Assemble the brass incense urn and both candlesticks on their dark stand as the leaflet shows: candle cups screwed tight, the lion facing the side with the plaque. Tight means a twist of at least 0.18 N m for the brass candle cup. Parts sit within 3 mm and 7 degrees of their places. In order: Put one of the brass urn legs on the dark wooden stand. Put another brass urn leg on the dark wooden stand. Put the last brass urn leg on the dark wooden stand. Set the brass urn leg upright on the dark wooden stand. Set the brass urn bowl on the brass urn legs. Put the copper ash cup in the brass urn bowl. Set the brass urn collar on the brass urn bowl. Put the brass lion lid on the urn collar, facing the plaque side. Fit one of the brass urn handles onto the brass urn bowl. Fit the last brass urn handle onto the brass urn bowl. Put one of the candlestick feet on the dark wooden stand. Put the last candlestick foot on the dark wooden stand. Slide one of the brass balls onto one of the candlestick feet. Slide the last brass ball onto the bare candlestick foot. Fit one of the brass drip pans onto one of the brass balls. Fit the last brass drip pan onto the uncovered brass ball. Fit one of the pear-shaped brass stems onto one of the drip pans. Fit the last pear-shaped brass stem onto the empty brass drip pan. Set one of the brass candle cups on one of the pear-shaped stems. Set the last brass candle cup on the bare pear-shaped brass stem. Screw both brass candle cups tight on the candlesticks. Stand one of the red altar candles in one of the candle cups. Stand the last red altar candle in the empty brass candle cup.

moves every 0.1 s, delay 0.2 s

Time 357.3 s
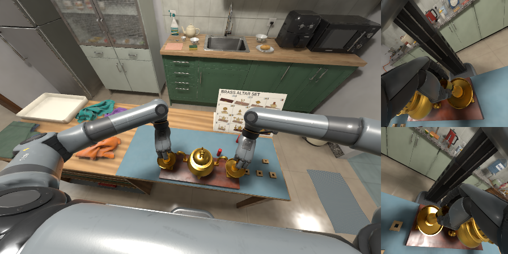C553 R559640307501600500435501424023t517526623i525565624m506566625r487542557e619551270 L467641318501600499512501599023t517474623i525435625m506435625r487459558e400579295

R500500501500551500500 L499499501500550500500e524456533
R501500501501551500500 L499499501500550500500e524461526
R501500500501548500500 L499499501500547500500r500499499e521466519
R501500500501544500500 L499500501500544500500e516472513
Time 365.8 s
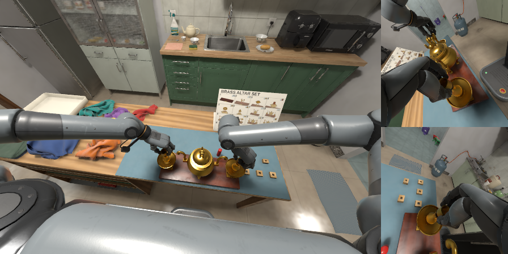C553 R558640308500600500580500440025t516526624i525567625m506568624r487541566e606553286 L467642318500600497400500504027t517473624i526430625m506429625r487460567e382543282

Rm500496499r500500497 Lt500495499i500504499m500504499r500500497
Rt501508498r500500497 Lt500497499
R500500500500503500500 L500500500500503500500t500494499i500504500r500500497e502496504
R500500500500518500500i500494498r500500497 L499500500500518500500t501493498m500503499r500500497e506501511
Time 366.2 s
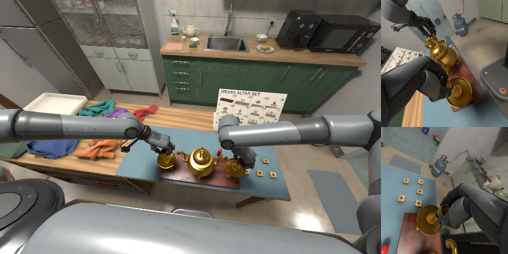C553 R558640308500600500580500440024t517527624i525567625m506568624r487541562e606553286 L467642317500600497400500504025t517472623i526431624m506431624r487460564e382543282

R501500500500535500500t501509498r500500497 L499500501500535500500i500504499r500500497
R501500500500545501500 L500499501500545500500t501493498i500505499m500504499r500500497
R500500500500549501500t501510498m500496499r500501498 L500499501499550500500t500492498m500505499r500500497
R500500500500551500500t502511497i499493498m500495498r500501498e514497484 L500499501499552500500t500491498i500506499e528515534
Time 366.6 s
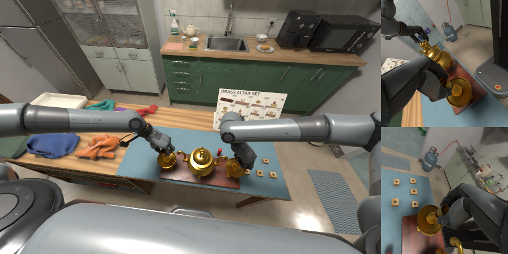C553 R558639308500600501545501411024t516527623i525567625m506568624r487541559e608554284 L467641318500600498412501547024t517471623i525431625m506431624r487460561e387546289

R500500499500552500500 L500499501500552500500r500499498
R501500499500552501500r500501499 L500499501500553500500r500499498e532509530
R501500499500552501500 L500499501500553500500t501490497m500505498
R500500500500552501500e519489469 L500500501500552500500
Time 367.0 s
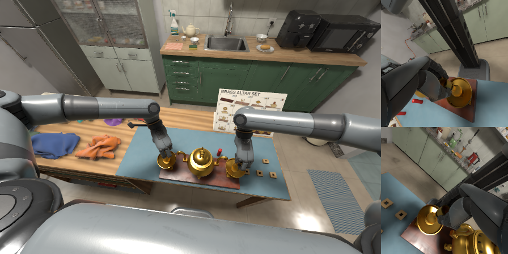C553 R558640308500600501479501402023t517527623i525567625m506567624r487542557e615553275 L467642318500600498462502592023t517471623i525432625m506431625r487459558e399552302

R500499500500552500500 L500499501501552501500r500499499e528502519
R500500499501552500500 L500499500501553501500
R500500499501552500500 L501500500500552500500
R500500499501549500500 L501499500500549500500e516497509
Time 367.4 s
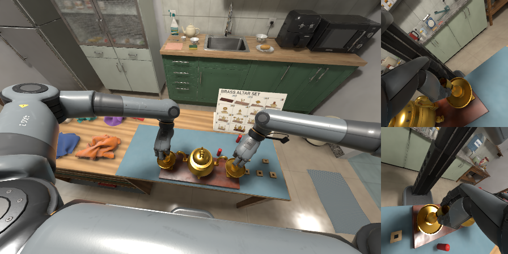C553 R558640308501600500415500447023t517527623i525567624m506567624r486542557e623547260 L467642319499600498540502592023t517471623i525432625m506431624r487458557e411554311

R500500500501545500500 L500499500501545500500
R500500500501538500500 L500499500501539500500
R500500500501522501500 L500499500500522500500
hold
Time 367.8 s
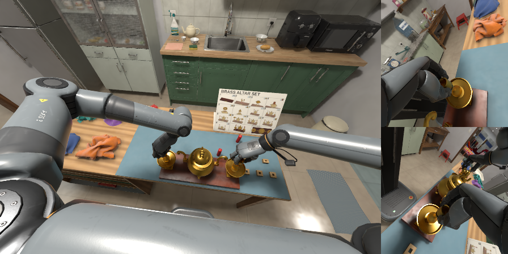C553 R558640308501600500402501522023t517527623i525567624m506567624r486542557e626541247 L468641319499600499593501537023t517472623i525432625m506432624r487458557e416553314

R500500500 Lt500492498i500504499m500503499r500499500
L500500500500500500500t500494499i500503499
hold
Rt500507498i500495499m500497499 Lt500495499m500502499
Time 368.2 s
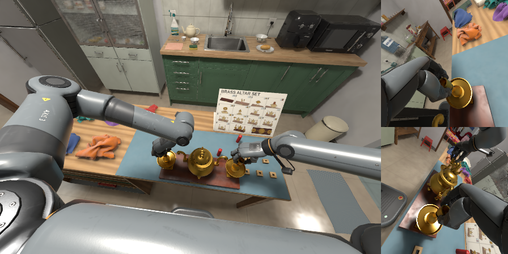C553 R558640307500600500404500528023t517527623i525567624m506567624r486542557e627541245 L468642319499600498595501531024t517472623i525432625m506431624r486457556e416553314

Rt500502500i500499500m500499500 Lt500498499i500501500m500501500
R500500501500497499500t500499500i500501500m500501500 L499500500500496500500t500500499i500499500m500499500
R501500501500482499500t500499500i500501500m500501500 L499499500500481500500i500498500m500498500
R501500501500465500500t500498500i500502500m500502500e496507524 L499499500500466500500t501500500i500497500m500497500e496501498
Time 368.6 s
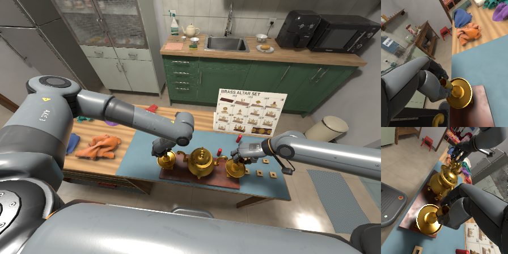C553 R558640307500600501404500527025t517526623i525567625m506568624r486542557e627541246 L468642319499600498595501532025t517474623i525433625m506432624r486457557e416553314

R499500501499455500500t500497500i500502500m500502500 L499500501500456500500t501501500i500496500m500497500
R499499501499450500500t500493500i501505500m500507500r500499502 L499500500500450500500t501506500i501493500m500494500r500501502
R499499500500447500500t500493500i501506499r500499505 L499500499499448500500t500507500r500502506
R499499499500447500500m500504500r500499505e485513538 L500499498499448500500m500497500r500503507e477499486
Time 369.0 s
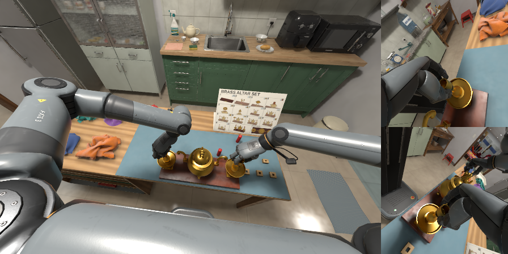C553 R558640308500600501403501475030t517524623i526571625m506571624r486542557e624546258 L467642319499600499566501575030t517475623i526429625m506428624r486457557e412554311

R499499499499447499500i500502500r500499506 L500499498500447500500r500502506
R500499500499447499500r500499505 L500500500500447499500r500500504e472493480
R500500500500447499500 L500500500500447499500r500500503
R500500500500447499500r500500502e480504528 L500499500500447500500
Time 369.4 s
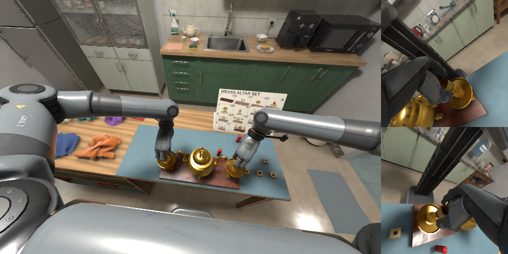C553 R559640308499600501459501409042t517518623i526576625m506576624r487540564e617552273 L467641318499600498482502598041t517482623i526424625m506424624r487460565e401553304

R499500499500446499500 L500499499500447500500
R499499499500446499500r500500501 L500500499500447499500e473484468
R499499499500449499500t500505500i500495500m500495500 L500500499501449499500t500496500i500505500m500504500
R500500500500452499500 L500500500501452500500
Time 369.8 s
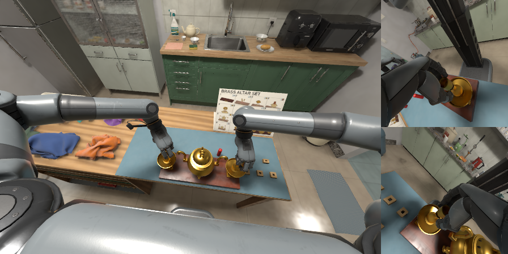C553 R559640308499600501537501407042t517518623i526576625m506576624r487540566e610553283 L468641318499600498417501556041t517482623i526424625m506424624r487460566e389547292

R500501500500460499500i500495500 L501500499500461500500i500505500m500504500
R500500500500478499500t500503500i500495500m500496500 L502499499500479499500t500497500i500505500m500504500
Rt500503500i500495500m500496500 Li500505500m500504500
Rt500503500i500495500m500496500 Lt500497500i500505500m500504500
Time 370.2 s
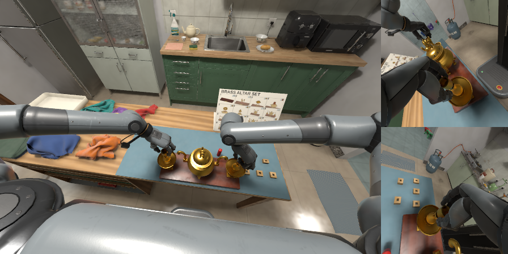C553 R559640309499600500579501439032t517522623i526571625m506571624r487540567e607553286 L468641318499600497400499507033t517478623i526429625m506429624r487460566e383543283

Rt500504500i500495500m500495500 Li500499500m500504500
Rt500501500i500495500m500501500 Lt500497501i500499500m500504501
Ri500499500m500499500 Lt500497501m500504501
Rt501504499i500498499m500498499r500500499 Lt500496500m500500499
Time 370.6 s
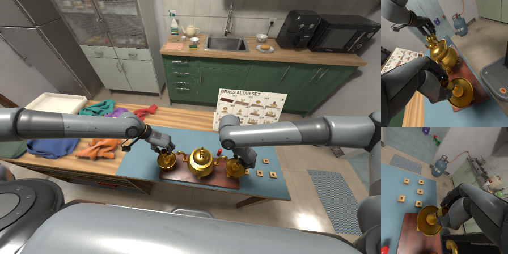C553 R559640308500600500580500440025t517525624i525565625m506567625r487540567e607553286 L468641318500600498400500505027t517476623i525431625m506434624r487460566e383543282

Rt501509498i500496498m500495498r500500497 Lt500497499i500503500m500502499
Rm500496499 Lt500494498i500505499m500504498r500500498
Rm500496499r500500497 Lt500493498r500500497
R500499499500507500500i500496499r500500497 L499500500500507500500t500492498i500505498m500505498
R500500499500525500500r500500497 L499500500500524500500i500505499r500500497
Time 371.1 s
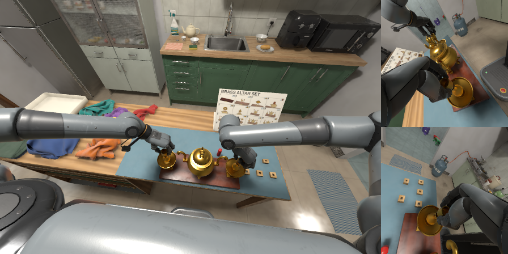C553 R559640308500600500579500439024t517526623i525565624m506567624r487540563e607553286 L468641318500600498400500506024t517474623i525432625m506435624r487460564e383543283

R500500499500540500500r500500497e506500494 L500500500500540500500r500500497
R500500499500548501500 L501500500500548499500m500505499r500500497
R500500498500551501500t500509498i500495499m500495499r500501497 L501499500499551499500t501492498r500500497e524514532
R500499498500552500500t500510498 L501499499500552500500t501490498i499506499m500506498
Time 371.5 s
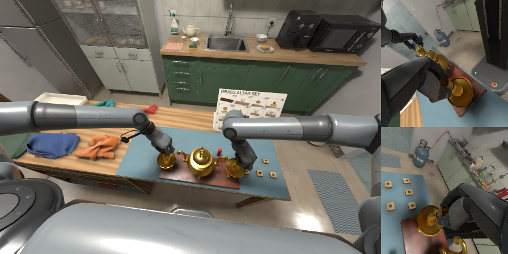C553 R559640308500600501539501408024t517526623i525565624m506567624r487540560e609554283 L468642318500600498416501554023t517473623i525432625m506435624r487460561e388548291

R499500498500552500500t501511498i500494499m500494498r500501498e517495478 L500499499500553500500t501489498i499507499m500507498r500499497e532510532
R499500498500552501500r500501498 L500499499500553500500
R499500498500552501500 L500500499500552501500
R499500498500552500500r500501499e518489468 L499500499501552501500r500499499e528503520
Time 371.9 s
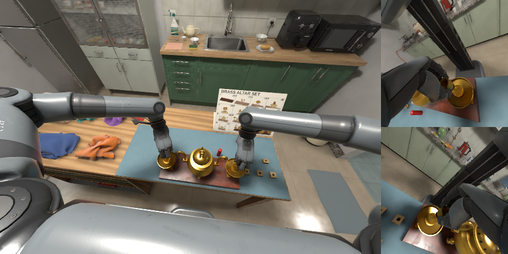C553 R558640307500600501452501412023t517526623i525564625m506566624r487542557e616552273 L468641318500600498489502599023t517474624i525433625m506436625r487459558e400552304

R498500499500551500500 L499500500501552500500
R498500499500551500500 L499500500500552500500
R498500500501551500500 L499500500500551500500e520499511
R498500500501547500500 L499500500501547500500
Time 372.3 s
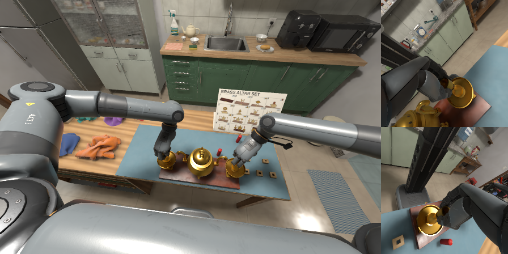C553 R558640307501600500404501472023t517526623i525564625m506566624r486543556e624547258 L468642318500600497563502577023t517474624i525433625m506436625r487458557e411554311

R499500500501543500500 L498500500501542500500
R499500500501533501500 L499500500500532500500
R499500500501516501500 L499500500500516500500
R499500501 Lt501490498i500504499m500504498r500499499
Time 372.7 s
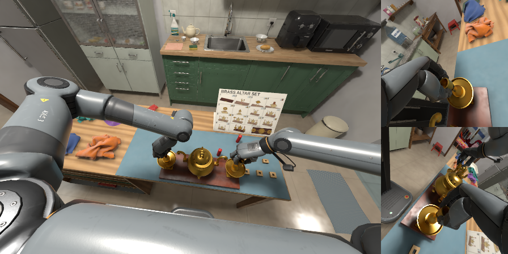C553 R558640307501600500403501525023t516526623i525564625m506567624r486543556e627541246 L468642318500600498594501535023t517474624i525433625m506436625r487458557e416553314

R499500501500500500500 Lt501491498
Rt501508498i500496499m500496499
Lt501489497
Rt500504499i500498499m500498499 Lt501494499i500502499m500502499
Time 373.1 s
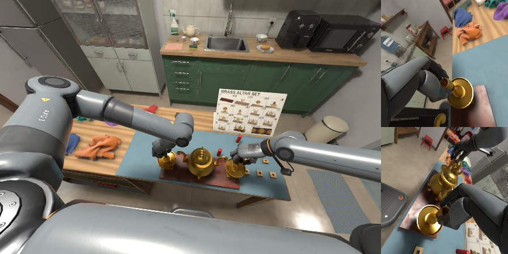C553 R557640307501600500404500528023t516525623i525564625m506566625r486543556e627541246 L467642318500600498595501531023t517474624i525433625m506436625r486457556e416553314

Rt500501500i500499500m500499500 L499500500500501500500t500499500i500501500m500501500
R500500500500493500500t500499500i500501500m500501500 L499500501500493501500t500501500i500499500m500499500
R501500500500477500500t500499500i500502500m500502500e497502516 L499500501500477501500t500501500i500498500m500498500
R501500501500465500500t500498500i500502500m500503500 L500500501500465500500t500501500i500497500m500497500e496500498
R501500502499457500500t500497500i500503500m500502500 L500500502500457500500t501502500i500497500m500497500
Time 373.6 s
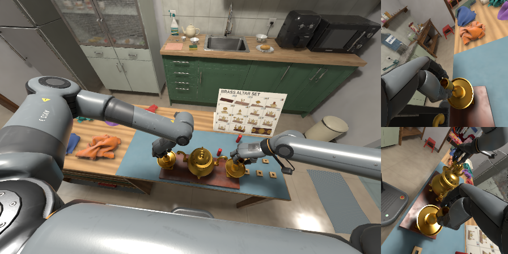C553 R558640307501600501400501506027t516524624i525566625m506569625r486543556e626542249 L467641318499600499586502551027t516477624i525432625m506434625r486457556e415554314

R501500502499451500500t500493500i501510500m500507500r500499503 L500500502500451500500t501507500i501493500m500491500r500501504
R500500501500448500500t500495500i501509500r500498506 L500500500500448499500t500506500m500490500r500501505
R499499501500447500500r500498508e483515539 L499499499500448499500m500493500r500500506e475497485
R500499501499447499500 L499499499499447500500t500501500r500501505
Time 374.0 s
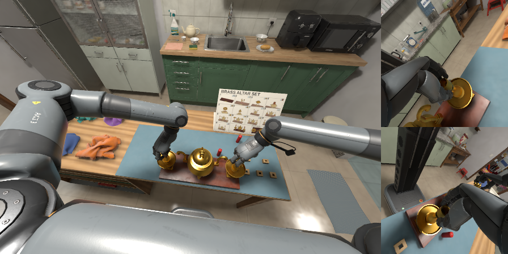C553 R558640307499600501416500446039t516519624i526574625m506574625r487541559e622548262 L467642318499600499539502592040t517482624i526425625m506426625r487458559e409554310

R500500501499447499500r500500504 L500500500499447500500r500501505
R500500500500447499500e479509531 L500500500500447499500r500502504
R500500500500447499500r500500502 L500499500501447499500
R500500500500447499500e481502524 L500499499500447500500e471485470
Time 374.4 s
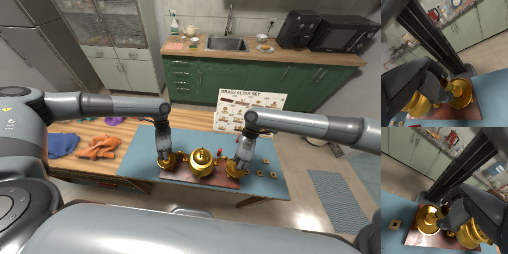C553 R558640308499600500480500402042t516518624i526576625m506576625r487540566e614553276 L467642318499600498461502592043t517483624i526424625m506424625r487459565e397552301

R500500500500447499500t500501500i500498500m500499500 L500500498500447500500t500498500i500502500m500502500
R500499501501450499500t500505500i499495500m500495500 L501500499500450499500t500494500i499506500m500506500
R500500500501453499500i499495500 L500500499500453499500
R500500500501462499500t500505500i499494500m500495500 L501499500501462500500t500494500i499506500m500506500
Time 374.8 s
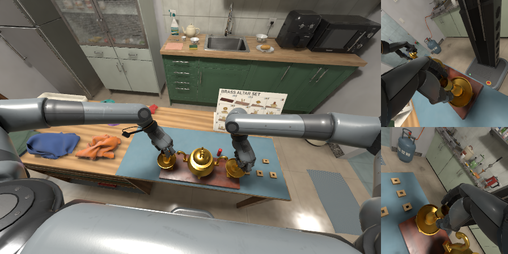C553 R558640308499600500562501421036t516520624i526573625m506573625r487540567e608554284 L467642318499600498405500530036t517480624i526428625m506427625r487460566e386546288

R500500500500480499500t500504500i499494500m500495500 L502499499501480499500t500495500i500501500m500506500
Rt500504500i499494500m500495500 Lt500495500m500506500
R501500501500499500500t500504500i500497500m500495500 L501500501500499499500t500495500m500506500
R500500501t500504500i500500499m500495500 Lt500499499i500502499m500502499
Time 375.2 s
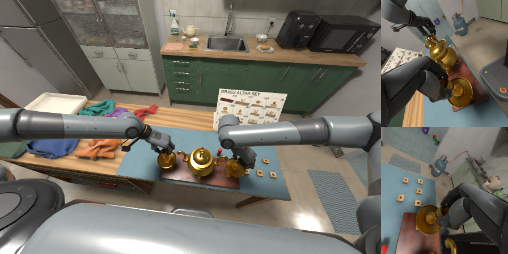C553 R558640308500600499580500440027t516524624i525568625m506568625r487540567e606554286 L468641318500600498400500504027t517475624i526430625m506433625r487460566e382544282

Rt501503499i500496499m500498499 Lt500495498i500504499m500502498
Rt501507498i499494499m500496498r500500498 L500500499t500491497i500506499m500504498r500500497
Rt502509498i499492499m500495498r500500497 Lt500489497m500505498
Rt501507499i500494499m500496499 Lt500492499m500504499r500500497
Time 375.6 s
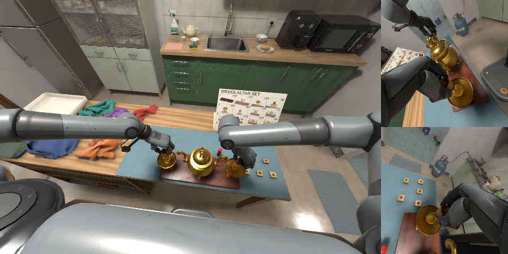C553 R558640308500600499580500441024t516526623i525567625m506566625r487540566e606554286 L468641318500600498400501504024t517474623i525432624m506434625r487460566e382544282

Rt501507498m500496498r500500497 Lr500500497
Rt501509498m500495498r500500497 Lr500500497
R500500500500507500500t501511498i499493498r500500497 L500500500500507500500t501492498r500500497e503497506
R500500500500524500500r500500497 L499501500500524501500
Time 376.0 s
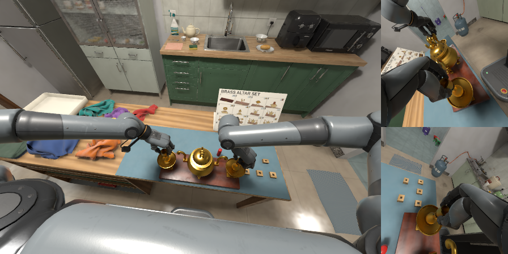C553 R558640308500600499580500441024t516526623i525566625m506566625r487540562e606554286 L468641318501600498400501504024t517474624i525432625m506435625r487460561e382543282

R500500501500538500500r500500497 L500501500500539500500r500499497
R500500500500546500500e509500491 L501500500499547499500
R500500500500551500500t502510497r500501498 L501500500499550500500t501491498m500505498
R500500500500553500500 L500499500500552500500t501489497i500505499r500499499e529513533
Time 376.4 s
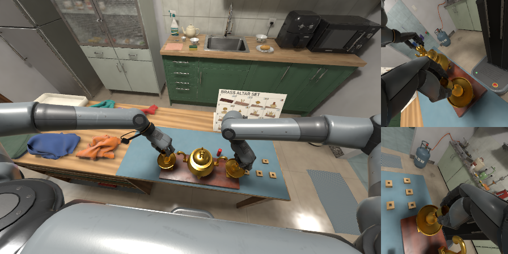C553 R558640308500600500533500406023t516527623i525566625m506566625r487540559e608554284 L468642318500600498420502560024t517473623i525432625m506435625r487459558e388547291

R501500500500553500500 L500499499500553500500t501488497
R501500500500552501500r500501499e519493474 L501500499500553500500r500499499
R500500500501553501500 L500500499500553500500m500505498r500499499
R499500499501553500500 L500500499500552501500
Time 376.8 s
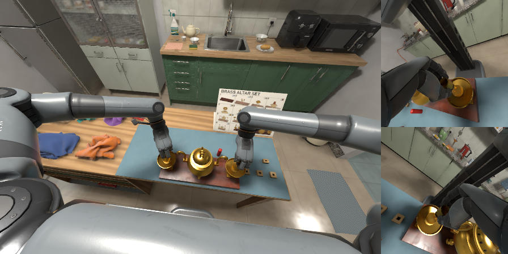C553 R558640308500600500465500406023t516527623i525566625m506566625r487542557e616553274 L468642318500600498478502597023t517473623i525432625m506435625r487458557e400553303

R499500499500553500500e518486465 L500500499501552501500e527502518
R500500500500553501500 L499500499501553500500
R500500500501552500500 L499500499500552500500
R500500500501548500500 L498500499500548500500e515496508
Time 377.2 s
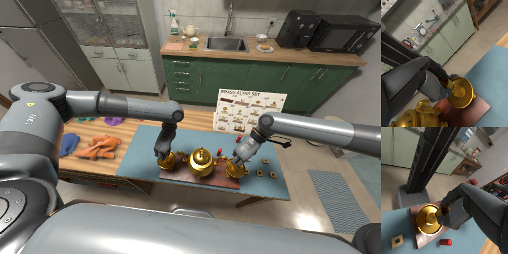C553 R558640308500600500405500470023t517526623i525566625m506566624r487542557e623547259 L468642318500600497562502578023t517473623i525432625m506435624r486457556e411554311

R500501500501544500500 L498500499501544500500
R500500500501534500500 L499500499501534500500
R499500499501517501500 L499500500501517500500
R499500500 L499500500501505500500
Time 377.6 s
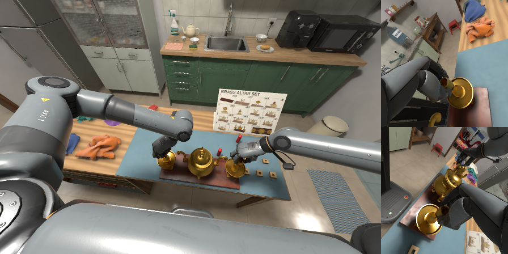C553 R558640308501600500403501524023t517526623i525566625m506566624r487542557e626542247 L467642318499600498594502535023t517473623i525432625m506435624r486457556e416553314

hold
hold
hold
Rt501506499i500497499m500498499 Lt500494499i500503499m500503499
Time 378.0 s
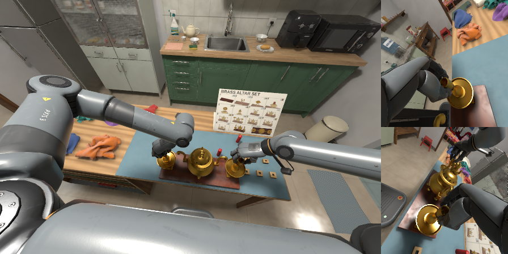C553 R558640308500600501404500528023t516526623i525566625m506565624r487542557e626541246 L467642318499600498595502530023t517473623i525432625m506435624r486457556e416553314

R500500500500498499500t500501500i500499500m500499500 L499500500500497500500t500499500i500501500m500501500
R501500501500484499500t500499500i500501500m500501500 L499500501500483500500t500501500i500499500m500499500
R501500501500468500500t500499500i500502500m500502500 L500500501500468500500t500501500i500498500m500498500
R500500500499458500500t500498500i500502500m500502500e493511531 L500500501500458500500t501501500i500497500m500497500
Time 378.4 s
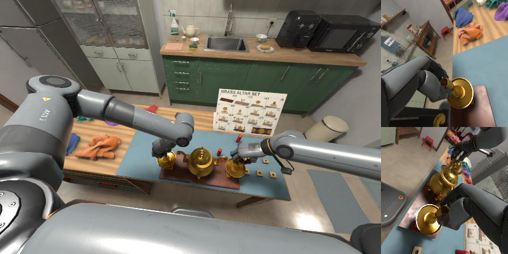C553 R558640308501600501402501519025t517525623i525567625m506566625r487542557e626542248 L467642318499600498591502540026t517475624i525432625m506435625r486457556e416553314

R499500500499451500500t500497500i500501500m500503500 L499500501500452499500t501501500i500496500m500497500
R499500500499448500500t500493500i501508500m500508500r500499503 L499500501501448499500t500507500i501493500m500491500r500501503
R500500499500447499500t500495500i501508499r500499505 L498500500501447500500t500506500i500495500r500501505e478499487
R500499499500447499500t500496500i501505499r500499505e482511537 L499500500500447500500r500501505
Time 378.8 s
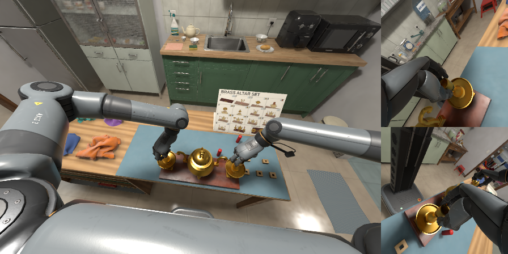C553 R558641308500600501418500443036t517520623i526573625m506573625r487541559e623548261 L467642318499600499536501593037t517480624i526426625m506428625r487458558e410555310

R500499499499447499500i500501500r500499506 L500499500500446500500t500501500r500501506
R500499500499447499500r500499505 L500499500500446500500r500501505e471492477
R500500500500447499500 L500500500500447499500r500501504
R500500500500447499500e481505524 L500500500500447499500
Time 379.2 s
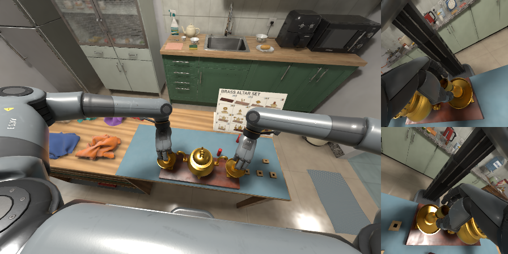C553 R558640308499600501484501401042t517518623i526576625m506576625r487540566e615552275 L468641318499600498458501591042t517482624i526424625m506424625r487460565e398552302

R500500500500447499500 L500499500501446500500r500500501
R500500500500449499500t500505500i499495500m500495500 L500499500501448500500t499494500i500505500m500505500
R500500500500452499500e489498512 L499500499501452500500e481484471
R500500500500457500500i499494500m500495500 L500500500500457500500t500495500i500505500m500505500
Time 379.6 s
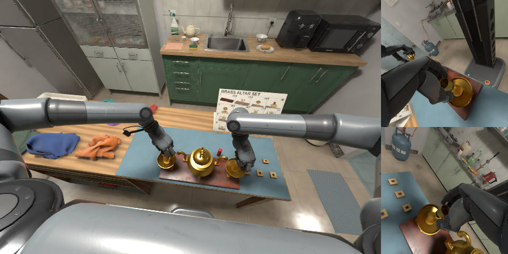C553 R558640308499600500550501413040t517519623i526575625m506575625r487540566e609554284 L468642318499600498410499543039t517481624i526425625m506425625r487460566e387547289

R500500500500474500500t500503500i499494500m500495500 L501499500500474499500t500495500i500505500m500505500
Rt500503500i499494500m500495500 L502499499501491498500t500495500i500505500m500505500
Rt500503500i499494500m500495500 L501500500t500495500i500501500m500505500
R500500500t500503501i500499500m500500499 Lt500500499m500505500
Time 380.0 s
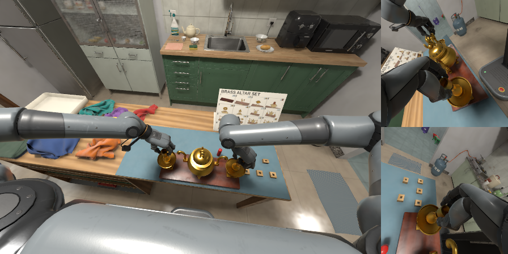C553 R558640309499600500580501440027t517524623i525567625m506568625r487540566e607553286 L468642318500600498400500504026t517474624i525432625m506432625r487460566e383543283

Rt500504500 L500500501500500500500t500497499i500503499m500501499
Rt500502499i500496499m500498499 L500500500t501492498i500505499m500503498r500500498
Rt501506498i499493498m500494499r500500498 Lr500500497
Rt501510498i499490498m500492499r500500497 Lt501492498
Rt501510498i499492498 Lt501491498i500504499m500503499r500500497
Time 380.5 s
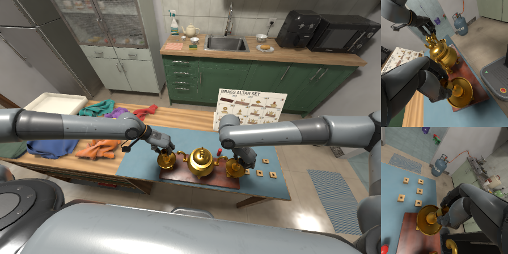C553 R558640308499600500580501440025t517525623i525566625m506567624r487540566e607553286 L468642318500600498400500504024t517474624i525432625m506434624r487460565e382543282

Rr500500497 Lr500500497
R499500500500502500500m500495498r500500497 L500500500500503500500
R499500500500518500500 L499500500500518500500r500500497
R500500500500535500500r500500497 L500500500500535500500e509514517
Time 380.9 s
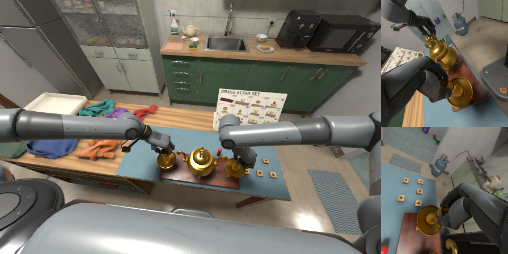C553 R558640308499600500580501439023t517526623i525565625m506566625r487540562e607553286 L468642318500600498400500504024t517473623i525432624m506434624r487460562e383543283

R501500499500544500500 L501500501499545500500t500492498i500506499m500504499r500499497
R500500499500549500500 L500500500499550500500t500490498m500505499
R499500499500552500500r500501498e514499484 L500499500500552499500t500489497i499507498m500505498r500499498
R500500499500552500500 L500499500500552500500r500499499e530512532
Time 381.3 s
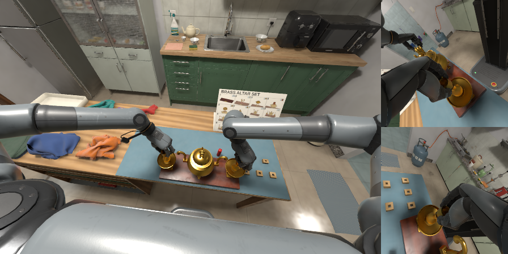C553 R558641308499600501538501407023t516526623i525564625m506566624r487540559e610555282 L468642318499600498417500555024t517473623i525432625m506433624r487459558e389551292

R499500499500552500500 L500499500500553500500r500499499
R499500499500553500500r500501499e520492471 L500499500500553500500i500506499r500499499
R499500499501553501500 L500499500500553501500e530505523
R499500499501552501500 L499499500501553501500e531497522
